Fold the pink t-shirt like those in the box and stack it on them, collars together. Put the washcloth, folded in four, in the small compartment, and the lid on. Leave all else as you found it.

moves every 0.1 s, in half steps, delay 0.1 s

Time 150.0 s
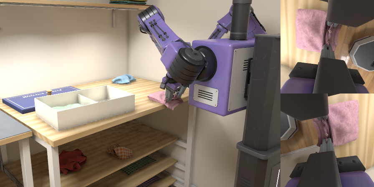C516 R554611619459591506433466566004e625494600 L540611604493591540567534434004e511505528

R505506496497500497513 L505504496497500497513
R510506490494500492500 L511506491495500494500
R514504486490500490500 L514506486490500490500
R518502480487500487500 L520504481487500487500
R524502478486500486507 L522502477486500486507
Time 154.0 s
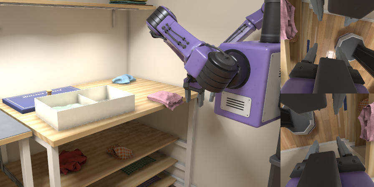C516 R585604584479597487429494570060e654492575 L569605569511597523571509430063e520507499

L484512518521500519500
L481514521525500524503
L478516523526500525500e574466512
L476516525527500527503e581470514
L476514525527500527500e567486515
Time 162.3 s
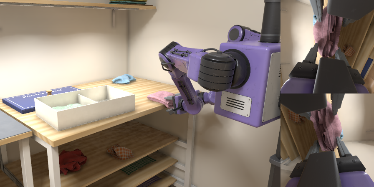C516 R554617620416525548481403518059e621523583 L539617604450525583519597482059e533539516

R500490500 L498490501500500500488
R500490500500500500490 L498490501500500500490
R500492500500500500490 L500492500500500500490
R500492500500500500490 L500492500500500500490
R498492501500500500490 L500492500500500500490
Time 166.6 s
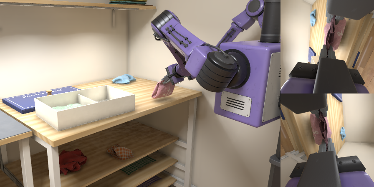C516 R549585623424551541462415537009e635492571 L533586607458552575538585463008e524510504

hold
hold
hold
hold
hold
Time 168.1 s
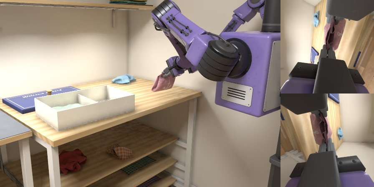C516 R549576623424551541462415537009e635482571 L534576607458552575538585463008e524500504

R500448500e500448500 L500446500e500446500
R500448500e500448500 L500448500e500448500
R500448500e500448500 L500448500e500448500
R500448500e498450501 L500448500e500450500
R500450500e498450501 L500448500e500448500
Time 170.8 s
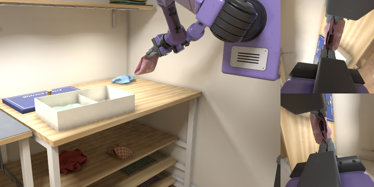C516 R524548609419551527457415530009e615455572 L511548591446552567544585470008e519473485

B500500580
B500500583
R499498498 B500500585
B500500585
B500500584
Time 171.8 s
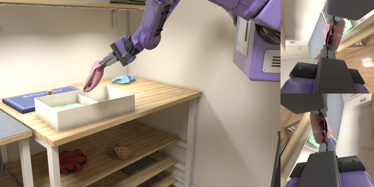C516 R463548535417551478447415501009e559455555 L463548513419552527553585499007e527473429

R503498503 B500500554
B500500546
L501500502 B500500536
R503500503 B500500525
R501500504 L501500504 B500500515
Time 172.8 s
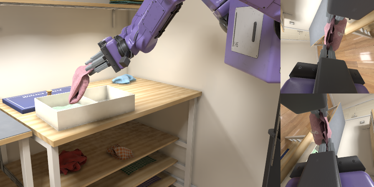C516 R451548498424551459448415489009e541455541 L456548476414551507552585511007e535473411

B542500500
B550500500
B556500500
B562500500
R497500500 B566500500
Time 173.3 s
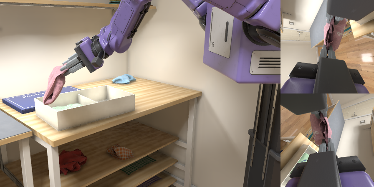C516 R428548496424551459448415489009e518455539 L433548475415552507552585511007e513473410

B570500501
B572500501
B572500500
B572500500
L503498500 B570500500
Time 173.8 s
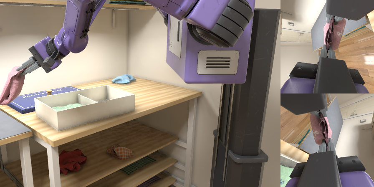C516 R392548494425552459448415489009e483455537 L396548472415552506552585511007e477473408

B567500501
B563500500
B558500500
B551500500
B543500501
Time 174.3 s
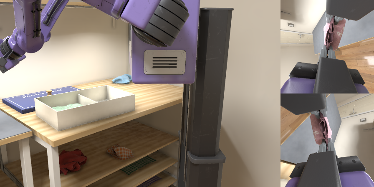C516 R358548491425552459448415489009e449455535 L363548470415552506552584511007e444473406

B535500500
B526500500
B517500500
hold
B502500495
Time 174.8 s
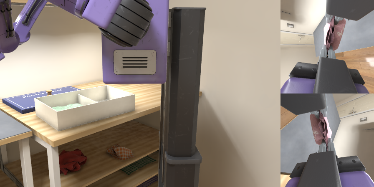C516 R341548490425552459448415489009e432455533 L346549469415552506552584511007e427473404

B500500486
B500500474
R498502504 L500500503 B500500463
R498502507 B500500453
L499500506 B500500444
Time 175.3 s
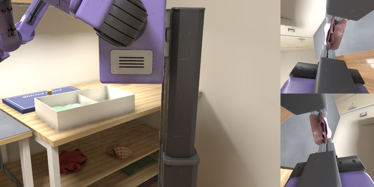C516 R343548500422552464448415492009e436455538 L347548478415552512553585508007e423473409

B500500436
B500500429
R503498500 B500500424
R501500502 L501500502 B500500420
B500500417
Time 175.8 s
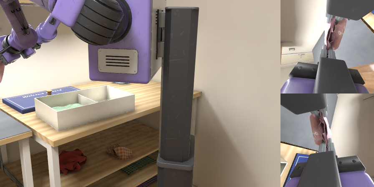C516 R356548537416552483447415504009e455455552 L354548515420552531553585496007e413473430

L501500502500502500500 B500500415
B500500416
L502498499 B500500418
B500500422
B500500427
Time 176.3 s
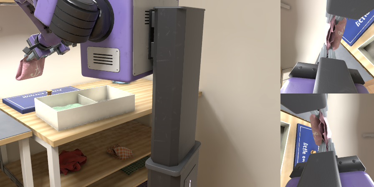C516 R385548579415552508451415520009e484455564 L377548558433552554550584480007e407473459

B500500434
B500500442
B500500451
R497498497 L497500497 B500500461
B500500471
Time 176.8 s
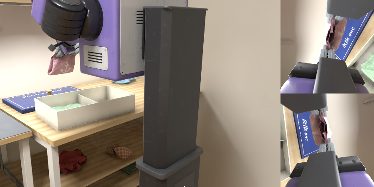C516 R414548603419551528457415530009e507455566 L401548585447552567544585469007e409473481

L496500495 B500500482
R496500498
R496500498 L496498495
hold
hold
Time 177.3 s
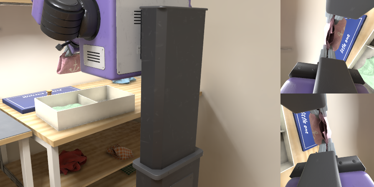C516 R422548608421551532458415533009e513455565 L409548590451552570542585467007e410473487

L500500500
hold
L501500502500498500500
hold
hold
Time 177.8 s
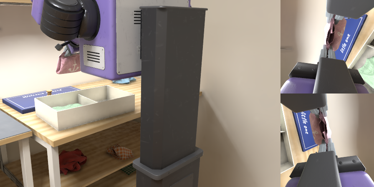C516 R422548608421552532458415533009e512455565 L408548590451552570542585467007e410473487

hold
hold
R501498492497500497500 L501498492497500497500
R502498483496502495500 L500498484496502495500
R502496470492502491500 L500496472492502491500
R501496458490502488500 L500496459488504489500
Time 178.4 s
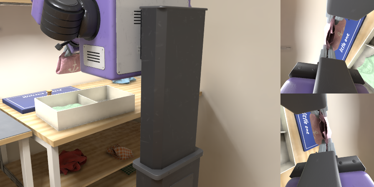C516 R422548607421553532457416534009e512454564 L408548589451553569543584466007e409472486

R503494446485504484500 L499494449486504486500
R505494439483504483500 L500494440483504483500
R507494435484504480500 L502492439484504480500
R507494435482504478500 L503492438482504478500
R507492435482504478500 L505494439481504480500e470480447
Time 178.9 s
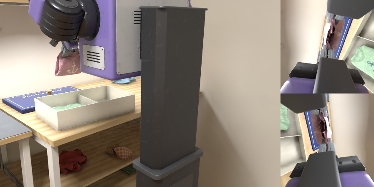C516 R423547594430566528449426544009e512448557 L408547577461566564552574456007e405466477

R507492435481504480500 L505494439481504480500
R509492438481504480500 L506492441481506480500
R510492440481504480500 L507492442481506480500
R512492441481504480500 L509492444481506480500
R513492440482504481500 L511492444481504480500
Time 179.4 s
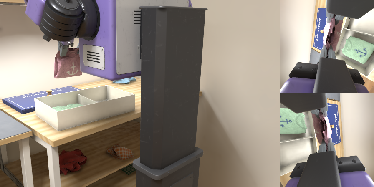C516 R425545581442579520440442555009e513443549 L410545565474579556560558445007e399462466

R512492441482504481500 L510492446481504480500
R513492443481504480500 L513492446481504480500
R514490445481504480500 L511492447479504481500
R514490445479504481500 L513492446479504481500
R515490446479504481500 L512490449479504481500e477514465
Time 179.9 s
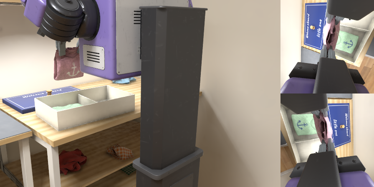C516 R428543569455589510434459563009e514441546 L412543553489589545565541436007e394461456

R515490446479504481500 L515490449480504482500e478514466
R517490448479504481500 L514490450480504482500
R515490446479502481500 L515492449479504481500
R517490448479502481500 L515490449479502481500
R518490449479502481500 L516490450479502481500
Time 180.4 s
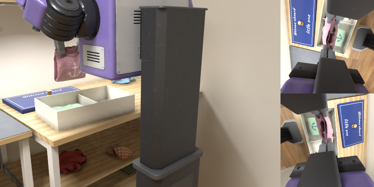C516 R431541557468595498432479570009e516440545 L415541542502595532568522430007e390464449

R519490451482504481500 L515488452479504481500
R519488451482504481500 L516488453479504481500
R517490455483504483500 L516490459480504482500
R515490462483502485500 L515492465485504484500
R511492473486502489500e497502500 L511494473487502487500
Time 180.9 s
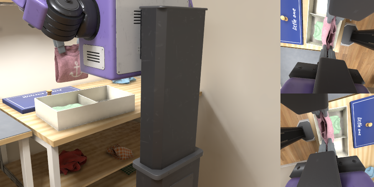C516 R435539547481597486432497574009e516440545 L419539532516597518568502426007e388465444

R510494481490502490500e496502498 L509494480491502492500
L506496488493500495500
hold
R500500497
hold
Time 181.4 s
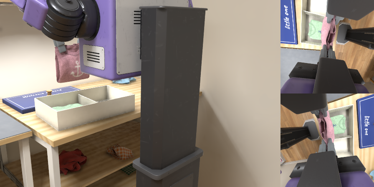C516 R437538543485597481433505574009e515440545 L420538528521597513567495426007e388466443

hold
hold
hold
hold
hold
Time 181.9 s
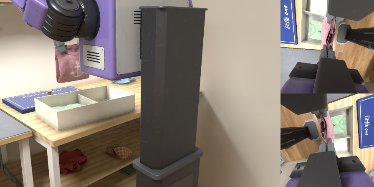C516 R437538543485597480433505574009e515440545 L420538529521597513567495426007e388466443

hold
L500502500
R500508500e501508502 L500508500e497514500
R500522500e501522502 L500522500e497528500
R500540500e501540502 L500538500e497544500
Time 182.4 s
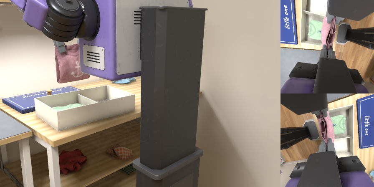C516 R437539543485597481433505574009e515440545 L420539529521597513567495426007e387466443

R500554500e498552501 L500554500e498552501
R500564500e497556503 L500564500e498556501
R500564500e494556502 L500564500e498556501
R500558500e497554503 L500558500e498554501
R502552499e500552500 L500552500e500552500
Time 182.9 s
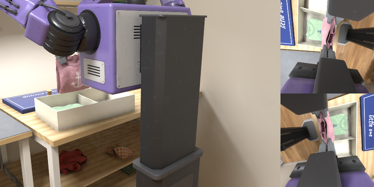C516 R436551543485597480433505574009e515451545 L420551529521597513567495426007e387477443

R502550499e502552499 L502550499e500552500
R503550500e502552499 L502550499e500552500
R501550502e500552500 L500550500e500552500
R500550500e500552500 L500550500e500550500
R500550500e500552500 L500550500e500550500
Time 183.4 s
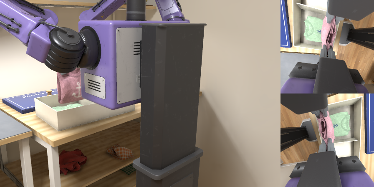C516 R437562543485597480433505574009e515462545 L420562529521597513567495426007e387488443

R500544500e502550499 L500544500e502550499
R500530500e506542498 L500532500e502542496
R500514500e506524498
Re503510500
hold
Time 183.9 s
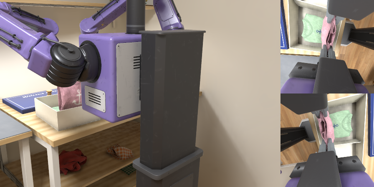C516 R437569543485597480433505574009e515471545 L420569529521597513567495426007e387497443

hold
hold
hold
hold
hold
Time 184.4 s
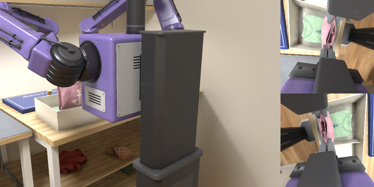C516 R437569543485597480433505574009e515472545 L420569529521597513567495426007e387497443

hold
R503504497499500498500 L503502497499500498500
R507508496496500498500 L507506496497500497500
R512514493493500495500 L512514493493500495500
R513518494491500492500 L515520493492500494500
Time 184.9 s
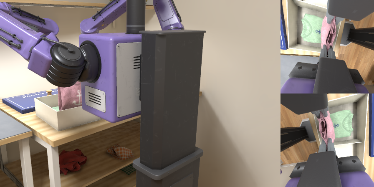C516 R437570543486597479433506574009e515472546 L421570528522597512567494426007e387498443

R512524496488500489500 L512524496488500489500
R506526501484500487500 L506526501487500487500
R496526508484500487500 L496524508484500487500
R487520519486500489500 L487520516486500489500
R481516524488500489500 L481516524486500489500
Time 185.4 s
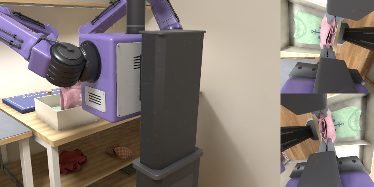C516 R438575543494595470434519573009e512475551 L422575528530595503566482427007e386500447

R479514525490500490500 L479512525488502489500
R478514523490500490500 L476512525490500490500
R478516523490500490500 L478514523490500490500
R478516523490500490500 L478518523491500492500
R478518523491500492500 L481518524491500492500
